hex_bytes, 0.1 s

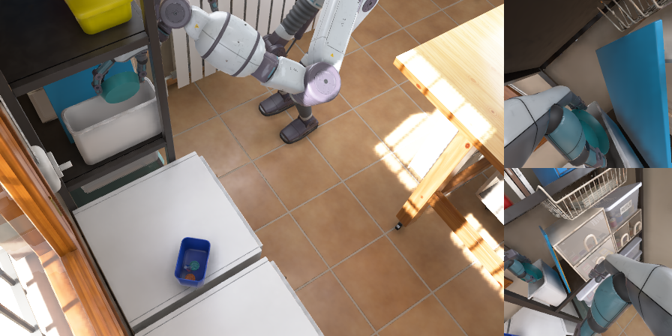R -116 1087 1194, 0 59 -81, -94 29 20, 119, tips 21 -14 152, 30 130 154, 6 130 155. L -289 1089 897, -18 96 -23, 84 27 47, 107, tips 27 -5 155, 30 -131 153, 7 -133 153. Camera 1445, 5 86 50, 100 -6 0

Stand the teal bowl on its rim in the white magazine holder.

8008008008008008000008008008008008008008008008008027E28A18027D97F23A9800800800800800800800800800
